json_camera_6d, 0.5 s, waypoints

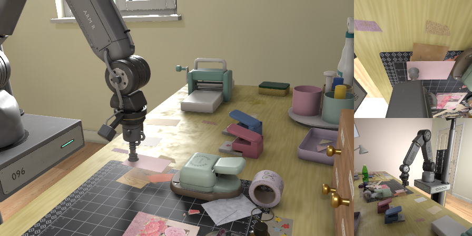R -99 95 756, 1 93 37, 99 6 -15, 0. Camera 1220, -5 -94 -35
{"arm": {"position": [-0.099, 0.095, 0.756], "rotation": [0.164, -0.367, 0.916, 0.986, 0.056, -0.154], "gripper": 0.000}}

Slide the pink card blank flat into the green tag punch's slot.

{"arm": {"position": [-0.092, 0.102, 0.752], "rotation": [0.162, -0.366, 0.916, 0.987, 0.053, -0.153], "gripper": 0.000}}
